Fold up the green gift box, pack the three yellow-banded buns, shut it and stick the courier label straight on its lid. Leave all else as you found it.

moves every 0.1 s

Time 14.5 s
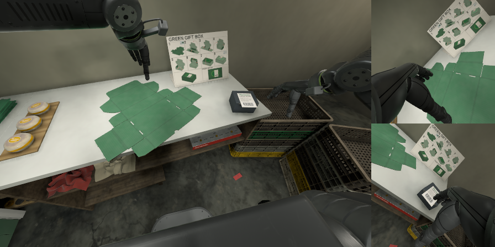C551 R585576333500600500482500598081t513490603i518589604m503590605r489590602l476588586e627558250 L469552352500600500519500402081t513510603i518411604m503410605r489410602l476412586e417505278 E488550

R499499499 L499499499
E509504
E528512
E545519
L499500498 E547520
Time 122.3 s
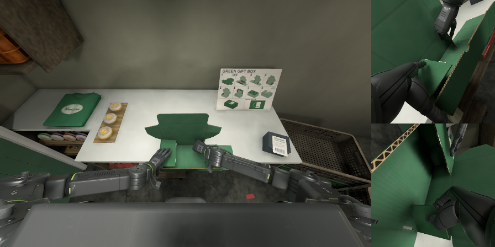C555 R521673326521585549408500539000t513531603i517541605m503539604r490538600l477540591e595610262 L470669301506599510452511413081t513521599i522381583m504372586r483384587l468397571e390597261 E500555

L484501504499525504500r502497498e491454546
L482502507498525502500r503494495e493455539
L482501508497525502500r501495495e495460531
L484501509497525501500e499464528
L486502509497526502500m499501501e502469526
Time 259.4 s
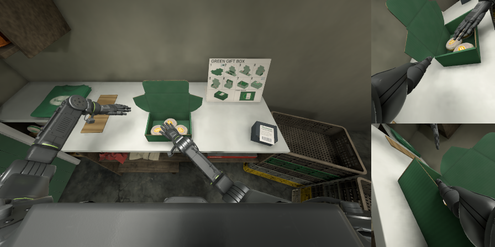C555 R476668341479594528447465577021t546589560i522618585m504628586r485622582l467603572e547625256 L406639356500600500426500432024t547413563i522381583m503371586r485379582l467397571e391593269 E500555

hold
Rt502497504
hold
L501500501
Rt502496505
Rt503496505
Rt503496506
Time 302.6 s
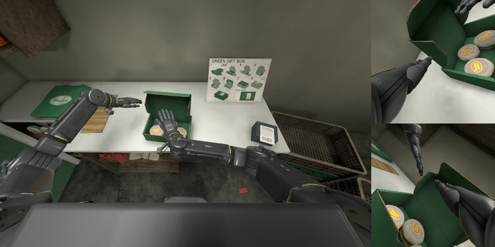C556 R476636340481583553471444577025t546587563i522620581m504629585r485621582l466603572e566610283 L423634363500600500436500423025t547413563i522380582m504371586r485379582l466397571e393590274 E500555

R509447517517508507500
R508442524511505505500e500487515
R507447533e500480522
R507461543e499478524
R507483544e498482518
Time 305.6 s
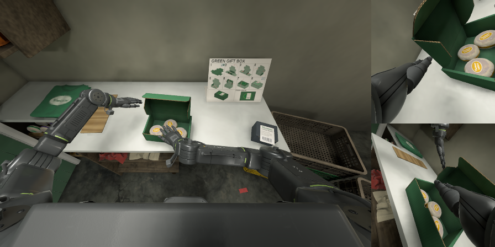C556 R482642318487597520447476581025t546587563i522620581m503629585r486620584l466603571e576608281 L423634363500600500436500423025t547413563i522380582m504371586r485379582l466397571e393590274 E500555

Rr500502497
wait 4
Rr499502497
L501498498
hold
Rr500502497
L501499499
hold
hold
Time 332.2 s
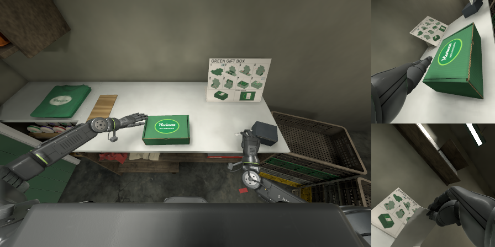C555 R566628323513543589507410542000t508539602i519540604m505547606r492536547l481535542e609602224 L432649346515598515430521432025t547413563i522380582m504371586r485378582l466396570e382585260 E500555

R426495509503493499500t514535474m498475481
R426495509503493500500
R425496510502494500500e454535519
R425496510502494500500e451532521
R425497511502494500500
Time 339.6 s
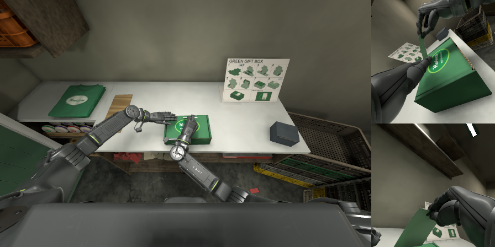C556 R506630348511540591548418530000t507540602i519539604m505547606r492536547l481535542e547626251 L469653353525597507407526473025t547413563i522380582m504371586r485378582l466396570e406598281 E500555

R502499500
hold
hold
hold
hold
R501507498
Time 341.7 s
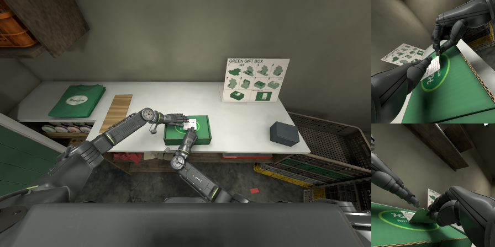C556 R506648341511552585548423542000t507540602i519539604m505547606r492536547l481535542e546627245 L486657352525597507407526473025t547413563i522380582m504371586r485378582l466396570e415601285 E500555

L516523497502500496500
L509523498502500496500
L504517498
L503510498501500498500
hold
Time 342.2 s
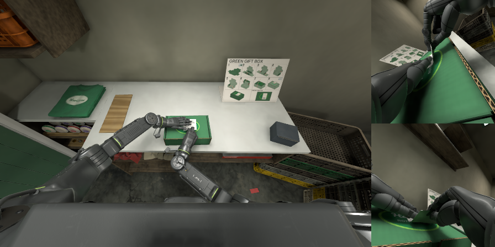C555 R507648341511552585548423542000t507540602i519540604m505547606r492536547l481535542e547627245 L491664352530595509409531474026t547413563i522379581m504370584r485378581l466396570e421606284 E500555

hold
Lm500502502r500501501
L501501499m500502503
Lm500503503
Lr500502502
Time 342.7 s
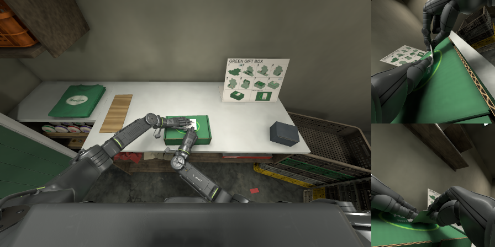C555 R507648341511552585548423542000t507540602i519540604m505547606r492536547l481535542e547627245 L491664352531595509409532474026t547413563i522379581m503370584r485377581l466396570e421606284 E500555

Lm500502502
R500499498 Li501501501m500503504
hold
Lm500504504r500502502
Li500501502
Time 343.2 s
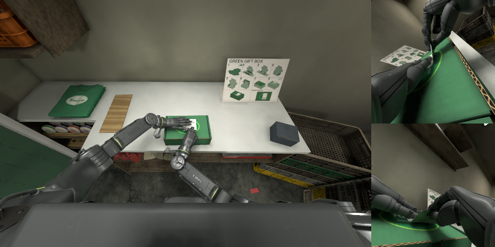C555 R506648341511552585548423542000t507540602i519540604m505547606r492536547l481535542e546627245 L491664352531595509409532474025t547413563i523379581m504370584r485378581l466396570e421606284 E500555

Lm500504504r500502503
Lr500502503
Lm500504505
R500499499497500500500t511520490i497490495m499484490
R500498500491500500500t500499500i500499500m500499500
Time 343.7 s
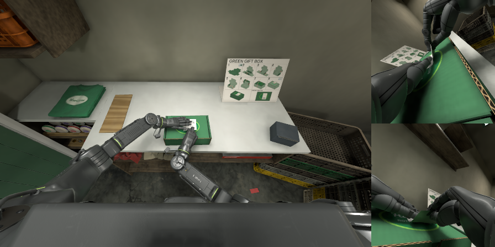C555 R506648341511554584548423543000t507539602i519540605m505547606r492536547l481535542e546627245 L491664352531595509409532474025t547413563i523379582m504371585r485378582l466396570e421606284 E500555

R500498501486500500500i500501500m500501500 Lr500502502
R501498503482500500500t501498500i500501500m501501500e497500497 Li500501500
R501499503481500500500t501498500i500503500m500502499e499499503 Li500501500m501504505
R501499504480500500500t501497500m500502499 Lr501502502
R500499504480500500500t503489502i500510500m500507499r500499503l500499503e499499509
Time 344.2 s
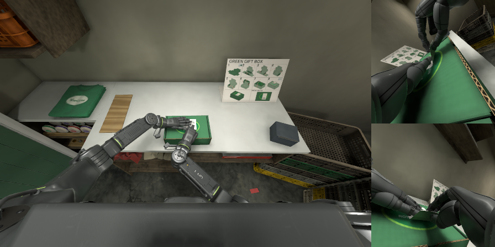C555 R507648342511570570548434558000t506537602i520543605m505550606r492536547l481535542e546627245 L491664352531595509409532474025t547413563i522380582m504371586r485379582l466396570e422606284 E500555

R500499504480499499500t506486502i500510500e500498513 Li501500499m501505505
R499499503483499499500t508484503m500503500r500498506l501499505e502498514 Li501500498m501506506
Rt510486503m500499500r500500503l501499503 Li501499497m501505505
Rt509489502r500500503l500500501 Li501499496m501504504r500501501
Rt509492502r500500502l500500501 Li501498495
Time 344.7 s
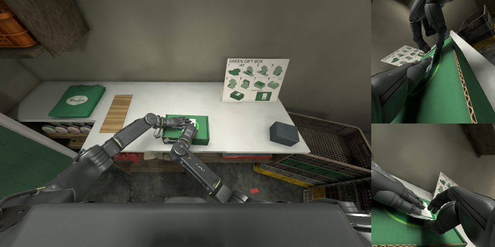C555 R506649342511583555547447571020t512521604i520553605m505554605r492535553l482533547e546627248 L491664352531595509409533473025t547413563i523380581m503371586r485379582l466396570e421606284 E500555

R500500499t507496501 Li500498495m501504504
Rt506498501r500500502 Li499500501
Rt505501501r500500501l500500501 Li499501502m502504504
Rt504502500l500500501 Li500502503
Rt502503500r500499501l500500501 Li500501501r501501502
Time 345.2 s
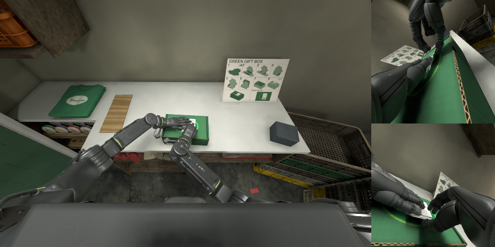C555 R506649342511583555547447571020t516521605i520553605m505554605r492534555l482533549e546627249 L491664352531595509409532473025t547413563i523380581m503371585r485378582l466396570e421606284 E500555

Rt501503500 Li500500501
Rt500503500l501500501 Lm502505505r501501502
R501500499 Lr501500500
R501500497t499502500 Lm502505506r501501502
R502500494t498502499
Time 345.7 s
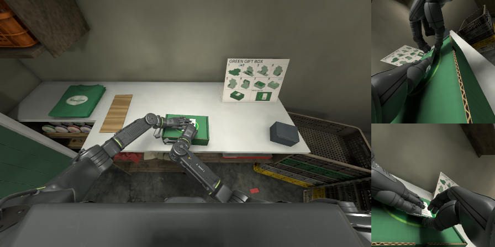C555 R506649342511583555547447571017t516524605i520553605m505554605r492534556l483533550e546627248 L491664352531595509409532473025t547413563i523379581m504371585r486378582l466396570e422606284 E500555

R501500492t497502499 Lr500501501
R501499491 Lr500501500
R501499490t498500500
R504498488e497502484 Lr500501501
R509496485e499503478 Lr500502502
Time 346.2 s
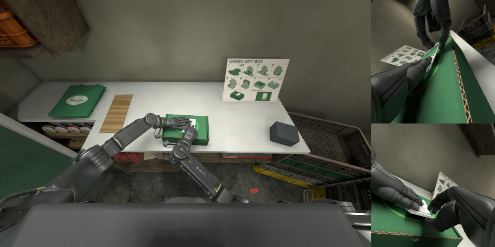C555 R507648338511583555547447571015t513525604i520553605m505554605r492534556l483533550e546627245 L491664352531595509409532473025t547413563i523379581m504371585r486378581l466396570e421606284 E500555

R521491483e510503476
R539484485e526503478
R553481490500497499500e544501481 Lr500502502
R562483495501492497500e560497485 Lr500502503
R561486499502487494500
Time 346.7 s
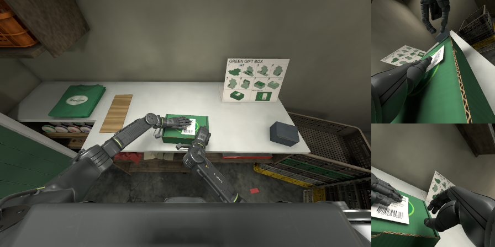C555 R523643334509583555543447573015t513525604i520553605m505554605r492534556l483533550e557628236 L491664352531595509409532473025t547413563i523380581m503371586r486379582l466396570e422606284 E500555

R555490502503482492500 Lr499502502
R547493505503480491500
R540495507503478490500 Lr499501501
R535497508503478490500 Lr500501502
R531497509503478490500 Lr500502502
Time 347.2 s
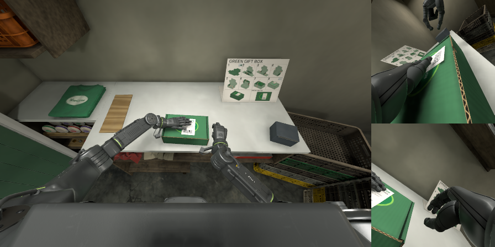C555 R540641336504580560514440579015t513525604i520553605m506554605r492534556l483533550e584621234 L491664352531595509409533473025t547413563i523380582m503371586r485378582l466396570e421606284 E500555

R524498508502481492500 Lm503506505r500502502
R515499505 Lr500501501
R508499502
hold
Lm503504505
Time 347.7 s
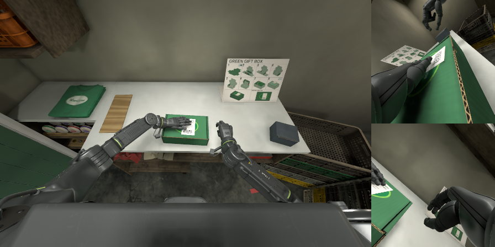C555 R545640338500579561500439579015t513525604i520553605m506554605r492534556l483533550e595615236 L491664352531595509409532473024t547413563i523380582m504372585r485378582l466396570e421606284 E500555

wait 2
Lm502506506
hold
R499501500 Lm502505506
Lm502506506
Lm502505506
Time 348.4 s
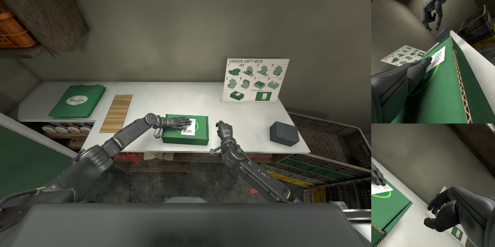C555 R545641338500579561500439579015t513525604i520553605m506554605r492534556l483533550e595615236 L491664352531595509409532473025t547413563i523380582m504371586r485378582l466396570e421606284 E500555

hold
hold
Rt500494500i500506500m500506500 L502494488500503498500m502505505
Rt500488500i500512500m500511500 L503488478501505495500m502504504
Rt500484500i500516500m500516500 L504488466502507492500m502504504
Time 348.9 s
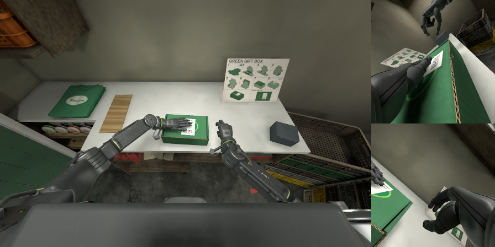C556 R545641338500579561500439579031t513518605i520561605m506562605r492534556l483533550e595615236 L491662348534593509410535476023t547413563i523380582m505375589r485379583l466396570e419607282 E500555

Rt500482500i500518500m500517500 L504493461502507492500m500501500r500499499
Rt500482500i500518500m500518500 L503503467502506493500m499497497
Rt500482499i500518500m500518500 L502511478m498496496
Rt500486498i500513499m500514499 L502517489500502497500
Ri500507499m500508500 L502518494500501498500
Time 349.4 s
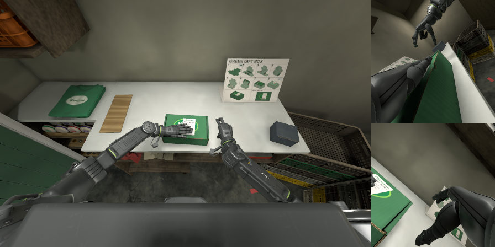C555 R545641338500579561500439579081t512492604i520588605m506588605r492534556l483533550e595615236 L493665339542590508411543482024t547413563i523380582m504372586r485378582l466396570e416611275 E500555

L502513497500500498500
L500504497500500500500
L496483498499500505500r500500499e484488506
L490464498498499509500e469475511
L477453497497497512500r501500500
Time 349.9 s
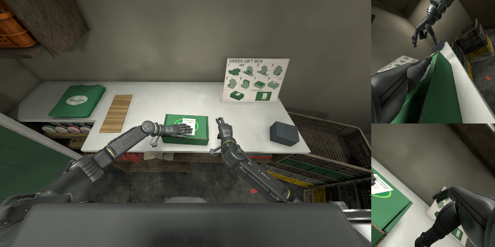C555 R545641338500579561500439579081t512490603i520589604m506590606r492534556l483533550e595615236 L492663338539592508410540482025t547413563i522380582m503371586r485378581l466396570e414609275 E500555

L464453495497495512500r500500501
L452460493497493511500r500500501
L444467493497491509500
L440475493497489507500
L437482493498488505500
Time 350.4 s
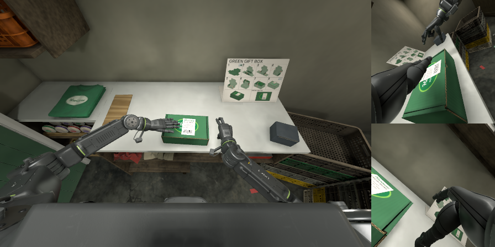C555 R545641338500579561500439579081t512490603i520589604m506590606r492534556l483533550e595615236 L471647337524597508408525470025t547413563i522380582m503371586r485378582l466396570e396595273 E500555

L436487493498488504500
L434490493499488503500
L434493493499488502500e470471472
L437495493499488502500
L454497495
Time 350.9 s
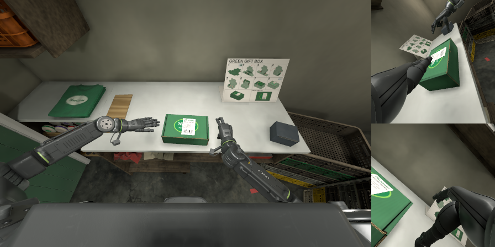C555 R545641338500579561500439579081t512490603i520589604m506590606r492534556l483533550e595615236 L448644335519598510413522456025t547413563i522380582m503371586r485378582l466396570e383584262 E500555

L474498497500495501500
hold
hold
hold
hold
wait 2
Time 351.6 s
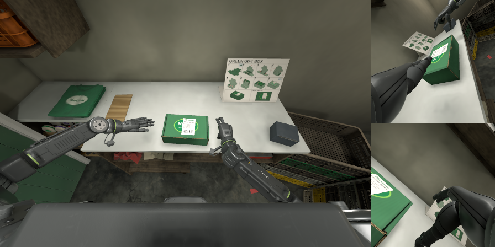C555 R545640338500579561500439579081t512490603i520589604m506590606r492534556l483533550e595615236 L441643335518598510415521452025t547413563i522380582m503371586r485378582l466396570e380581259 E500555

hold
R501499498
hold
hold
hold
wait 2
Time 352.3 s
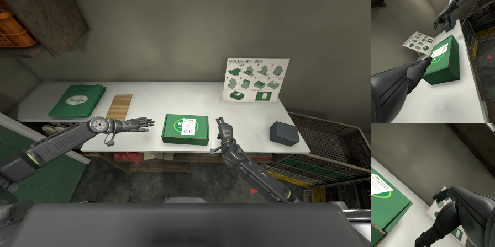C555 R545640338500579561500439579081t512490603i520589604m506590606r492534556l483533550e596615236 L441643335518598510415521452025t547413563i522380582m503371586r485378582l466396570e380581259 E500555

hold
hold
hold
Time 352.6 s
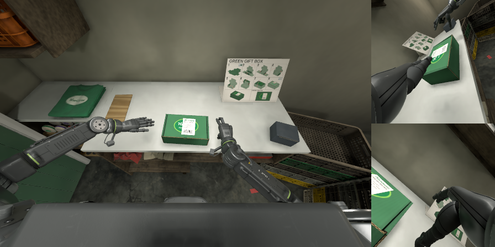C555 R545640338500579561500439579081t512490603i520589604m506590606r492534556l483533550e596615236 L441643335518598510415521452025t547413563i522380582m503371586r485378582l466396570e380581259 E500555

hold
hold
hold
hold
hold
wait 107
done
